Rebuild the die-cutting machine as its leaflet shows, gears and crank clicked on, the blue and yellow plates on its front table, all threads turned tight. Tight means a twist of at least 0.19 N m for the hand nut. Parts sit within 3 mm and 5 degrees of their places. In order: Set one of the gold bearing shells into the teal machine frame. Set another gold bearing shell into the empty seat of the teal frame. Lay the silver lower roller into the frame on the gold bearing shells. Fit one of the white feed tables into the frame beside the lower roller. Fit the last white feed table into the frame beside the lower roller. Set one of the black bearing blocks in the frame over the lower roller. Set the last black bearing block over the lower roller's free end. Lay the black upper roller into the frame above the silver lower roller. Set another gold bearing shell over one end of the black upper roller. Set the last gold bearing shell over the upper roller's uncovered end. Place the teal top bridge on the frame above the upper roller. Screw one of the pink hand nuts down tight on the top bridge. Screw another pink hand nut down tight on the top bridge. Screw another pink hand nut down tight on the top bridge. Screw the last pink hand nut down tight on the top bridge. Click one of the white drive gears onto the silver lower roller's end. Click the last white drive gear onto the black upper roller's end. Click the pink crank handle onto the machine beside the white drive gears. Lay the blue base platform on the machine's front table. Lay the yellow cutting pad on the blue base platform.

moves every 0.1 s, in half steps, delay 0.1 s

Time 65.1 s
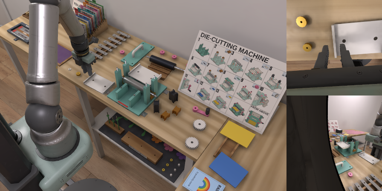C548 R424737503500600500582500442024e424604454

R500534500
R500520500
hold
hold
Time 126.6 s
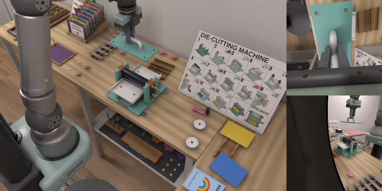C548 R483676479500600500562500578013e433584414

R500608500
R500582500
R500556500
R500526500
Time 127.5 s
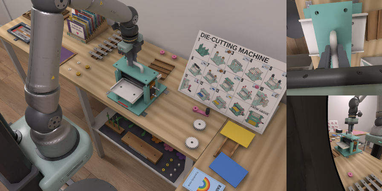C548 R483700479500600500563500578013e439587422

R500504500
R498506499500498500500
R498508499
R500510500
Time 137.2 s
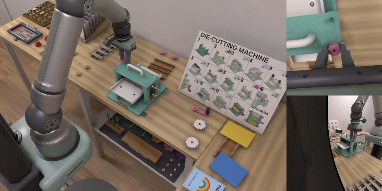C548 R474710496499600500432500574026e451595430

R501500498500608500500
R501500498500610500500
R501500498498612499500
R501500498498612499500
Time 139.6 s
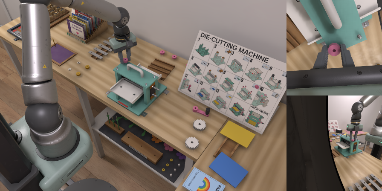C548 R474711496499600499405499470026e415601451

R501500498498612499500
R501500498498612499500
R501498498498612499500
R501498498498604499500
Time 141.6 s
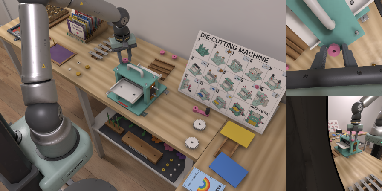C548 R474711496500600499414499449033e418599449

R500500500502384501500
R500500500502384501500e527488480
R500500500500384500500
R498500499500384500500
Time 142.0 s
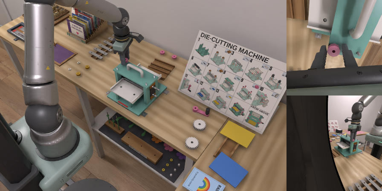C548 R474711496501600500486500401033e424596445

R501500498500384500500
R502500501500384500500
R500500500500384500500
R500500500499384502500
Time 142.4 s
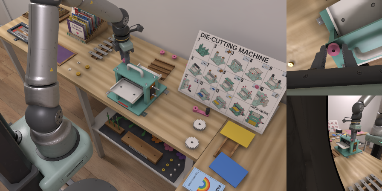C548 R474711496501600500569500427033e431594440

R500500500499384502500
R502502501500384500500
R500500500500384500500
R500500500500384500500
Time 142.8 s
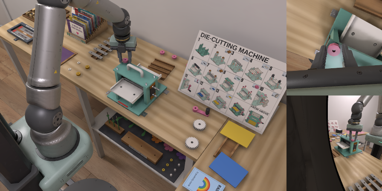C548 R474711496500600500600500508033e437594437

R500500500500384500500e520500490
R500500500500384500500
R499500502500384500500
R500502500500400500488
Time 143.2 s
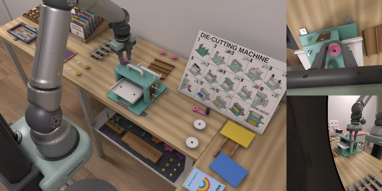C548 R474711496500600500556500583033e443594434

R500502500500482500500
R498500499499572502500
R498500499500612500500
R500500500500618500500
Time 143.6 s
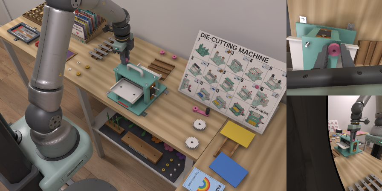C548 R474711496500600500562501579025e441594435

R500500500500616500500
R500500500500616500500
R500500500500616500500
R500500500500616500500e467502518
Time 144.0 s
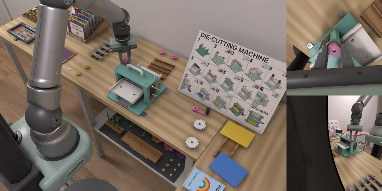C548 R474711496499600500600501501025e436594438

R500500500500616500500
R501500498500616500500
R501500498500616500500
R501500498500616500500
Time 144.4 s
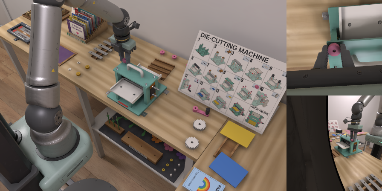C548 R473711496500600500563501423025e429595442

R501500498500618500500
R501500498500618500500
R501500498500616500500
R501500498500616500500e462514524
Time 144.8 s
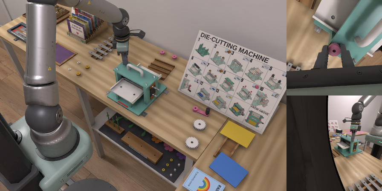C548 R473711496500600501479501402025e423597446

R502500496498616499500
R502500496498616499500
R502500496500616500500
R501500498500616500500
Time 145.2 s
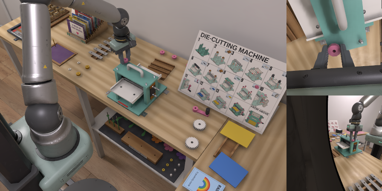C548 R474711496500600500411500455025e415600451

R501500498498616499500
R501500498498618499500
R501500498500616500500
R501500498500608500500
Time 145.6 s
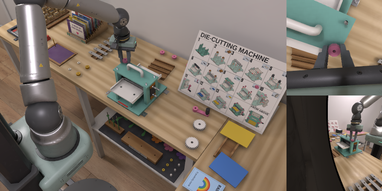C548 R474711496500600500409500542025e407606457

R501500498498566499500
R501500498498522499500
hold
hold
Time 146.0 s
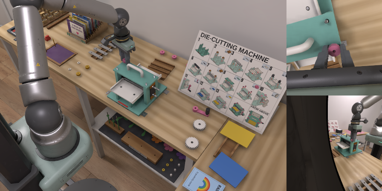C548 R474711496500600500434500575025e404608459

R501500498500450500510
R499500497500400500509e527478480
R499500497498384499500
R497500501498384499500
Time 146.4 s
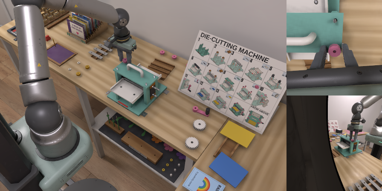C548 R474711496500600500406500535034e409604455

R500500500500384500500
R502500501499384502500
R500498500499384502500
R500500500500384500500
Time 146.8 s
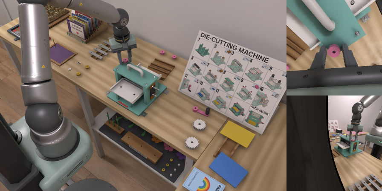C548 R474711496500600499414500449034e417599449

R500500500502384501500
R500500500502384501500
R501500498500384500500
R500500500500384500500
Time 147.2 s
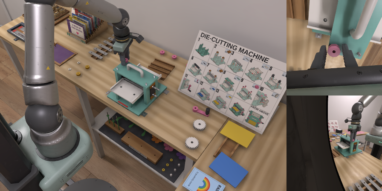C548 R474711496500600501486501401034e425596444

R499500502500384500500e524494487
R500500500500384500500
R500500500500384500500
R503500499500384500500
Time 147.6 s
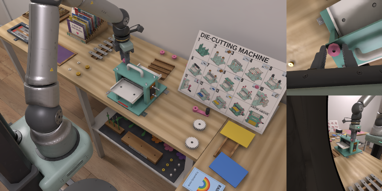C548 R474711496500600501569501428034e431595441

R500500500500384500500
R499500502500384500500
R500500500500384500500
R500500500500384500500
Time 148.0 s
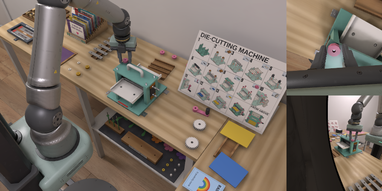C548 R474711496499600500600501509034e438594437

R500500500500384500500
R500500500500384500500
R500500500500384500500
R500500500500402500488e517502492
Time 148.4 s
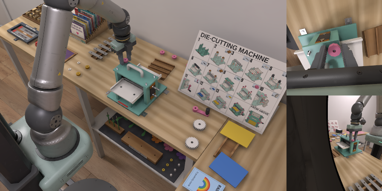C548 R474711496500600500555501583034e444594434

R500500500500484500500
R498500499500572500500
R498500499500610500500
R498500499500616500494
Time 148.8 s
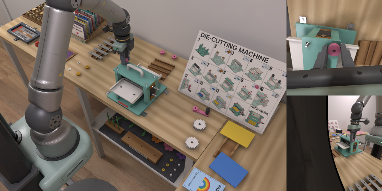C548 R474711496500600500562501579026e441594435

R500500500500616500500
R500500500500618500500
R500500500500618500500
R500500500500616500500
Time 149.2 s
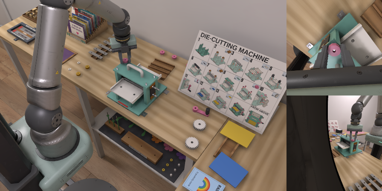C548 R474711496499600500600501501026e436594438

R500500500500616500500e467504518
R500500500500616500500
R501500498500616500500
R501500498500616500500
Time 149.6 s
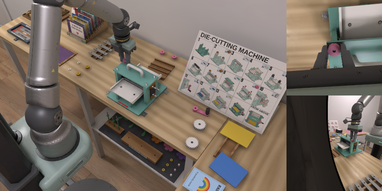C548 R473711496500600501563501423026e429595442

R501500498500616500500
R501500498500616500500
R501500498500616500500
R501500498500616500500
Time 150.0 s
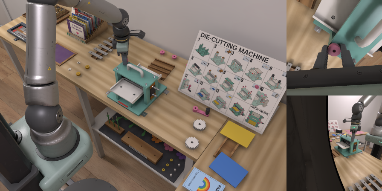C548 R473711496500600501479501402026e422597446

R502500496500618500500e463516527
R502500496500618500500
R502500496498616499500
R502500496497616501500
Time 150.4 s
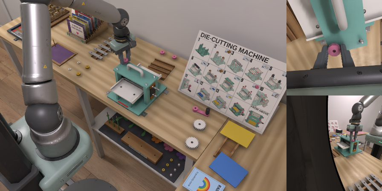C548 R473711496500600501410501456026e414600451

R500500496497616501500
R500500496498616499500
R500500496498616499500
R499500497500608500500
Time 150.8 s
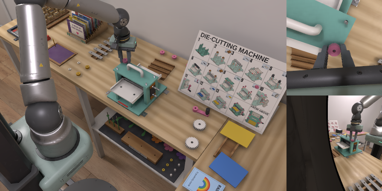C548 R474711496500600500409500542026e407606457

R499500497500568500500
hold
hold
R499500497497500501500
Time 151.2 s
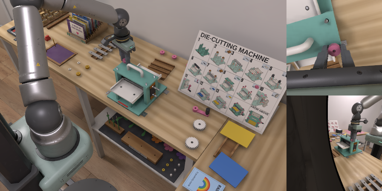C548 R474711496500600500434500575026e404608459

hold
hold
R499500497500448500510
R499500497500398500507
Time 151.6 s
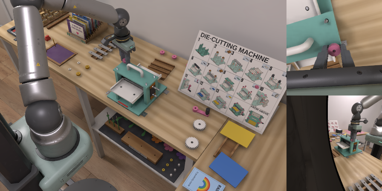C548 R474711496500600500430500571026e406607458

R499500497498384499500e531476477
R498500499500384500500
R498500499500384500500
R501498498500384500500
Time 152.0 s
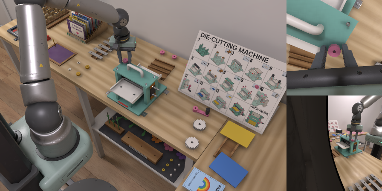C548 R473712496501600500400501491033e413601452

R500500500500384500500
R500500500500384500500
R500500500500384500500
R500500500499384502500
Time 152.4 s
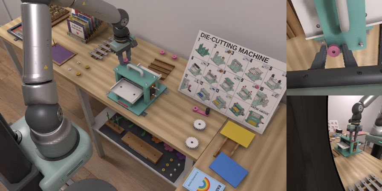C548 R473711496501600501445501417033e421597446

R500500500500384500500
R502500501500384500500e525492485
R500500500500384500500
R500500500500384500500
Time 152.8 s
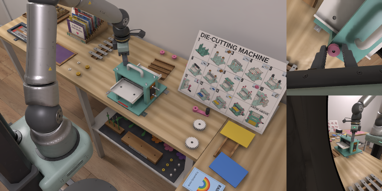C548 R474712496500600500530500405033e428595443

R501500498500384500500
R500500500500384500500
R499500502500384500500
R500500500500384500500
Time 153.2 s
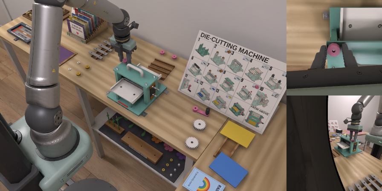C548 R474712496500600500593500465033e435594439

R502500501500384500500
R502500501500384500500
R500500500500384500500
R500500500500384500500e520502490
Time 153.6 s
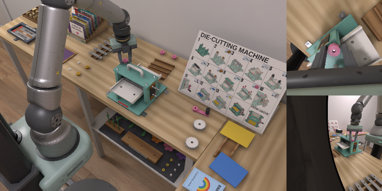C548 R474712496499600500586501551033e441594436

R500500500500384500500
R497500501500400500488
R500500500500484500500
R500502500500572500500
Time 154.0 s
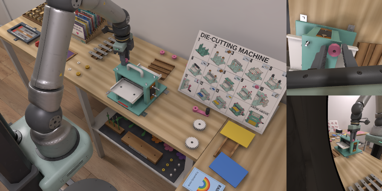C548 R474712496500600499529501596025e444595434

R501502498500610500500
R501502498500616500500
R501502498500618500500
R501500498500618500500
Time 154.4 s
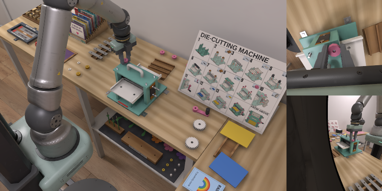C548 R474712496500600500590500544025e439594437

R501500498500616500500
R501500498500616500500
R501500498500616500500e468504520
R501500498499616502500
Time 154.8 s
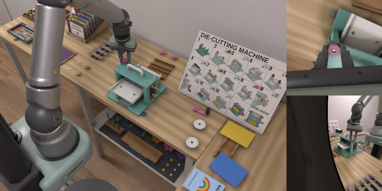C548 R474712496500600501591500458025e432595440

R501500498499618502500
R501500498498618499500
R501500498498616499500
R501500498500616500500
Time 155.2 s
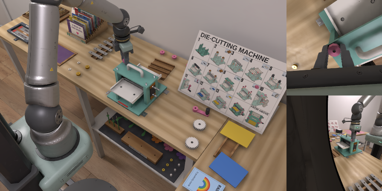C548 R473712496500600500523500403025e426596444

R501500498500616500500
R501500498500616500500
R501500498498616499500e459516525
R501500498498616499500
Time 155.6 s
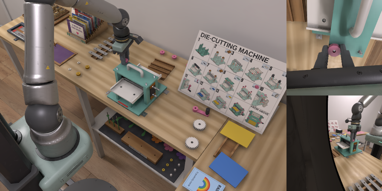C548 R474712496500600501439501421025e419598449

R499500497500616500500
R499500497500616500500
R499500497498616499500
R499500497498616499500
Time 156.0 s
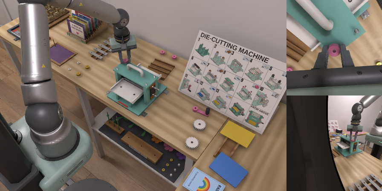C548 R474712496500600500400500498025e411603454

R499500497498618499500
R499500497500608500500e461534530
R499500497500566500500
hold
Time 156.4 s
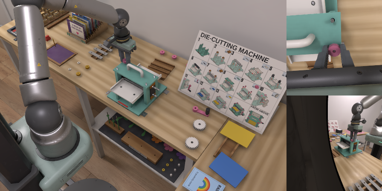C548 R474712496500600500430500572025e404608459

R499500497497504501500
hold
hold
R499500497500450500510
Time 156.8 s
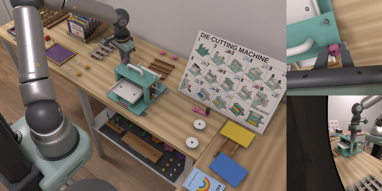C548 R474712496500600500434500575025e404609459

R499500497500402500509
R500500500498386499500
R499500502498384499500
R500500500500386500500
